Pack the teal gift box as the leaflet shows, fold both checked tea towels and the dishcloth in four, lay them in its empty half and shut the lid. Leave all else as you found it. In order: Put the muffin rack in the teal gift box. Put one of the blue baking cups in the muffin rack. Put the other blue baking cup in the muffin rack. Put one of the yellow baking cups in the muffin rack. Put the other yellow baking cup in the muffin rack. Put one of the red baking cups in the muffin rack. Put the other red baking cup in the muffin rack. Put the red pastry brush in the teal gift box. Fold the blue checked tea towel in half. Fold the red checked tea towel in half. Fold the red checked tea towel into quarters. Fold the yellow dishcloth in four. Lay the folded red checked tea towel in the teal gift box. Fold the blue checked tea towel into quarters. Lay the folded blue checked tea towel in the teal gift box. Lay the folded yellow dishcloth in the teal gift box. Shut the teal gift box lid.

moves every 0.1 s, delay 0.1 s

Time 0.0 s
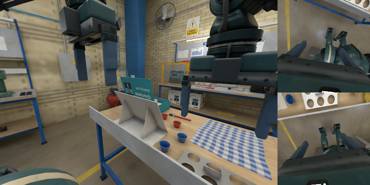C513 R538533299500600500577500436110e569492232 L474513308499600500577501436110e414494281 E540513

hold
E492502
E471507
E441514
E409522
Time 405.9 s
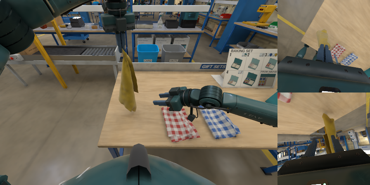C543 R520597335434557548441500419048e622563271 L479549360499600505594500534002e432514303 E500543

L500500500500510500500
hold
hold
hold
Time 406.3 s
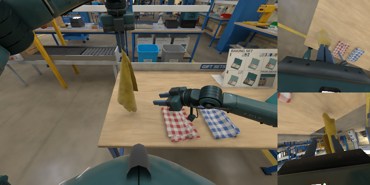C543 R520597335434557548441500419048e622563271 L479549360499600505597500523002e431514303 E500543

hold
hold
hold
hold
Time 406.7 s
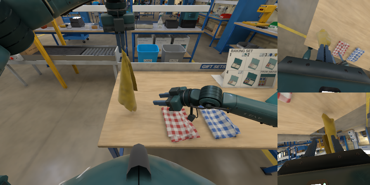C543 R520597335434557548441500419048e622563271 L479549360499600505597500523002e431514303 E500543

hold
hold
L500500500500501500500
hold
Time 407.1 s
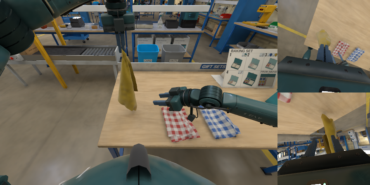C543 R520597335434557548441500419048e622563271 L479549360499600505597500523002e431514303 E500543

hold
hold
hold
hold
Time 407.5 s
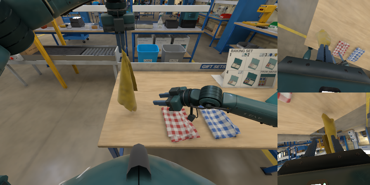C543 R520597335434557548441500419048e622563271 L479549360499600505597500522002e431514303 E500543

hold
hold
hold
hold
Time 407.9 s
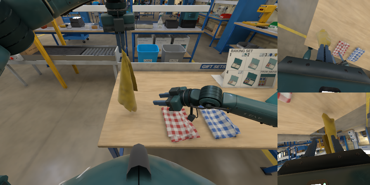C543 R520597335434557548441500419048e622563271 L479549360499600505597500522002e431514303 E500543

hold
hold
hold
hold
hold
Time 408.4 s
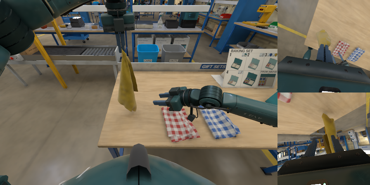C543 R520597335434557548441500419048e622563271 L479549360499600505597500522002e431514303 E500543

hold
hold
hold
hold
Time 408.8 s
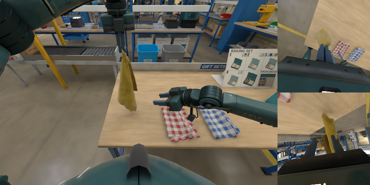C543 R520597335434557548441500419048e622563271 L479549360499600505597500522002e431514303 E500543

hold
hold
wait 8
R497500506501500502500
R493500512502499503497
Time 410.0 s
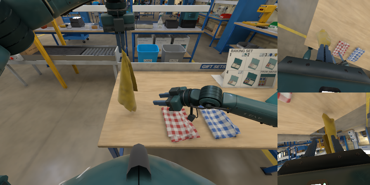C543 R520597335433557548441500419048e622563271 L479549360499600505597500522002e431514303 E500543

R489501518504498505500
R486502522505498506497
R484503522505498507500
R483502521505498507497
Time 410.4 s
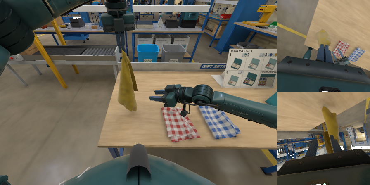C543 R514598345427547549444500417042e617568277 L479549360499600505597500522002e431514303 E500543

R483503520505499507500
R483503519505499507497
R482503518505498507500
R482503518504498507500
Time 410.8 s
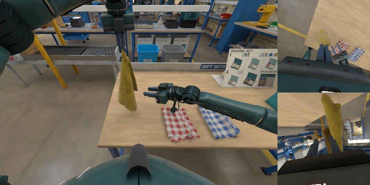C543 R506600353421536550446500416036e610572282 L479549360499600505597500522002e431514303 E500543

R481505517503499505500
R481506515e481504516
R480508513
R480507513
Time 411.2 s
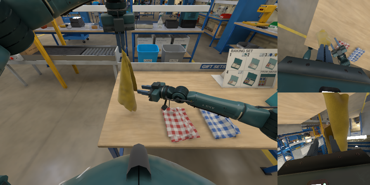C543 R497602360419531550447500415036e602574289 L479549360499600505597500522002e431514303 E500543

R484507510
R489505507
R495503503
hold
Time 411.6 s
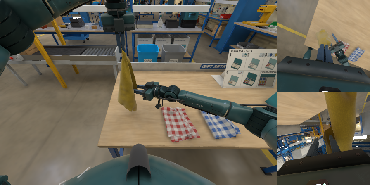C543 R491605362419531550447500415036e597576292 L479549360499600505597500522002e431514303 E500543

hold
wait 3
R501499501
hold
hold
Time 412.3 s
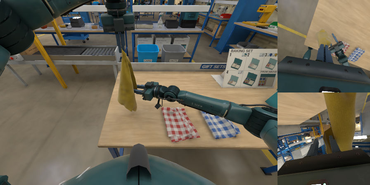C543 R492605363419531550447500415036e596576292 L479549360499600505597500522002e431514303 E500543

hold
R500500500500500500464
hold
hold
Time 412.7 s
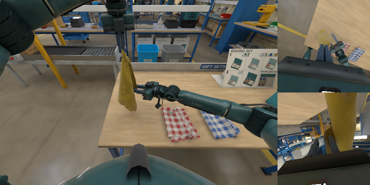C543 R492604363419531550447500415028e597576292 L479549360499600505597500522002e431514303 E500543

hold
hold
hold
hold
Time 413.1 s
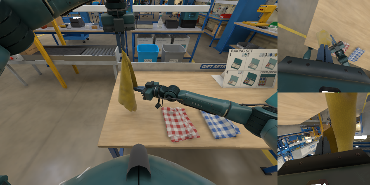C543 R492604363419531550447500415002e597576292 L479549360499600505597500522002e431514303 E500543

hold
hold
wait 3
R505496500499498496500 L498500499500498500500
R510492500498497492500 L495500499500495500500
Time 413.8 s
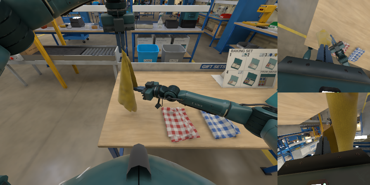C543 R492605363419532550447500415002e596576292 L479549360499600505597500523002e431514303 E500543

R515487500497496488500 L493500499500493500500
R518485499496494485500e509462507 L491500499499492500500
R519483499495493484500e506465506 L490500499499491500500
R518484499495494484500e503473504 L491501500499490499500
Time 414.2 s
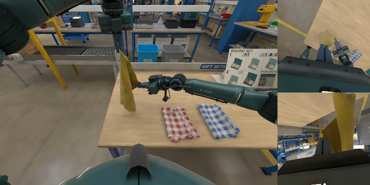C543 R499598363424549543454505411002e600562295 L475549360499600504594500533002e429514303 E500543

R516484499496494484500e500476504 L491502499499491499500
R515484499496494484500 L491503499499491500500
R512484499496493484500 L491504499499491500500
R511484499495493484500 L491506499499491500500
